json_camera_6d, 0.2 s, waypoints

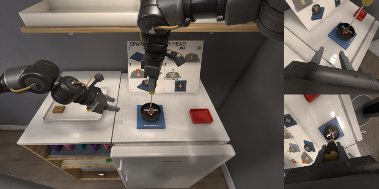R 43 -40 529, 0 69 73, -26 70 -66, 33. L -124 45 596, 59 28 76, 48 63 -61, 50. Base. Head 12 46. Camera 589, 0 -69 -73
{"right": {"position": [0.043, -0.040, 0.529], "rotation": [0.966, 0.186, -0.178, -0.258, 0.702, -0.664], "gripper": 0.033}, "left": {"position": [-0.124, 0.045, 0.596], "rotation": [0.651, -0.720, -0.239, 0.478, 0.634, -0.607], "gripper": 0.050}, "base": [0.000, 0.000, 0.000], "head": [0.208, 0.811]}

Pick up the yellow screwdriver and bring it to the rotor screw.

{"right": {"position": [0.043, -0.039, 0.530], "rotation": [0.963, 0.195, -0.187, -0.271, 0.699, -0.662], "gripper": 0.000}, "left": {"position": [-0.124, 0.045, 0.596], "rotation": [0.651, -0.720, -0.239, 0.478, 0.634, -0.608], "gripper": 0.050}, "base": [0.000, 0.000, 0.000], "head": [0.206, 0.811]}
